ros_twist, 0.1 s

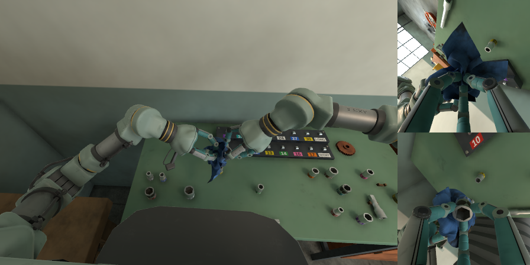R 422 -70 163, 0 57 -82, -88 -39 -27, 30, tips 0 -25 145, 18 11 144, -20 11 145. L 419 -24 160, 1 -82 -57, 18 57 -80, 3, tips 0 6 147, 9 -7 148, -9 -6 148. Base. Camera 103 4 645, 63 4 -77, 6 -100 0

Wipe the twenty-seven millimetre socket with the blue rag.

right_twist: {linear: {x: 0.000, y: 0.000, z: 0.000}, angular: {x: 0.03, y: -1.13, z: 1.65}}
right_gripper: {position: 0.015}
right_thumb: {thumb_x: 0.000, thumb_y: 0.000, thumb_z: 0.000}
right_index: {index_x: 0.000, index_y: 0.000, index_z: 0.000}
right_middle: {middle_x: 0.000, middle_y: 0.000, middle_z: 0.000}
left_twist: {linear: {x: -0.005, y: 0.000, z: 0.006}, angular: {x: 0.00, y: 0.00, z: 0.00}}
left_gripper: {position: 0.026}
left_thumb: {thumb_x: 0.000, thumb_y: 0.000, thumb_z: 0.000}
left_index: {index_x: 0.000, index_y: 0.000, index_z: 0.000}
left_middle: {middle_x: 0.000, middle_y: 0.000, middle_z: 0.000}
cmd_vel: {linear: {x: 0.000, y: 0.000}, angular: {z: 0.00}}
